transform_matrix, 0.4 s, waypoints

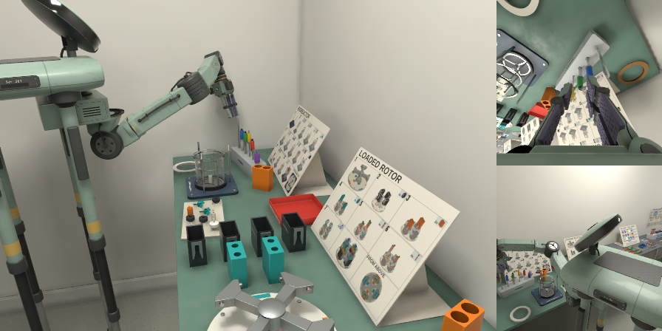R 781 87 241, 13 -33 -93, 92 39 -1, 25. Base. Camera 2 -1361 624, 48 80 -36, 85 -52 -3
matrix: -0.369 0.920 0.134 0.781 0.858 0.393 -0.330 0.087 -0.357 -0.007 -0.934 0.241; gripper: 0.025
base: 0.000 0.000 0.000

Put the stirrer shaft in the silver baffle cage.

matrix: -0.468 0.855 0.225 0.829 0.774 0.519 -0.363 0.109 -0.427 0.004 -0.904 0.242
